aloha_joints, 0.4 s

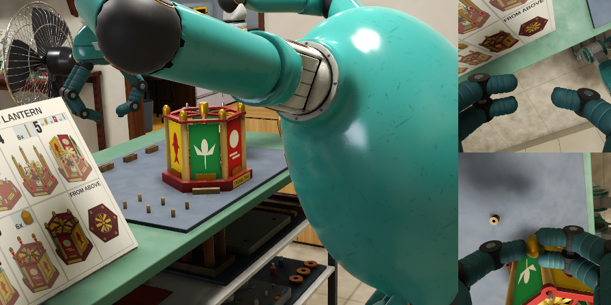R joints 118 87 -73 120 111 -94 -109, 419 -251 183, -6 0 -100, -98 19 6, 8, tips 0 -15 129, 12 10 131, -12 9 131. L joints 131 116 -75 129 -60 104 -73, 326 357 249, 0 1 -100, -48 -88 -1, 29, tips 0 24 130, 12 -23 131, -12 -23 131. Torso joints 384. Base. Camera -325 1108 445, 48 -84 -26, -87 -49 -4
[2.284, 2.016, -1.314, 2.259, -1.052, 1.809, -1.270, 0.23, 0.000, 0.024, 0.130, 0.012, -0.023, 0.131, -0.012, -0.023, 0.131, 2.052, 1.525, -1.273, 2.092, 1.942, -1.647, -1.895, 0.06, 0.000, -0.015, 0.129, 0.012, 0.010, 0.131, -0.012, 0.009, 0.131, 0.384, 0.000, 0.000, 0.000]

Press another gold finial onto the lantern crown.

[2.288, 2.017, -1.311, 2.258, -1.049, 1.812, -1.268, 0.23, 0.000, 0.024, 0.130, 0.012, -0.023, 0.131, -0.012, -0.023, 0.131, 2.150, 1.317, -1.264, 2.056, 1.998, -1.669, -1.694, 0.00, 0.000, -0.013, 0.128, 0.012, 0.007, 0.130, -0.012, 0.006, 0.129, 0.383, 0.000, 0.000, 0.000]
